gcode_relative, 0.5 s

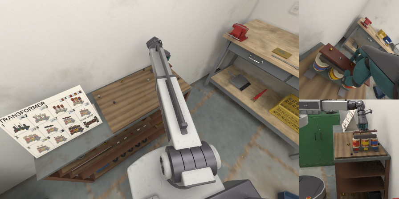R 784 -218 167, 2 0 -100, 26 -96 0, 14, tips 17 24 104, 17 73 105, 7 33 70, -7 29 64, -17 31 56. Base. Camera 23 148 837, 54 -18 -82, -32 -95 0

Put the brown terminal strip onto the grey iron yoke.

G91 G1 X0.0 Y0.2 Z-12.4 A0.0 B0.0 C0.0 S0.0
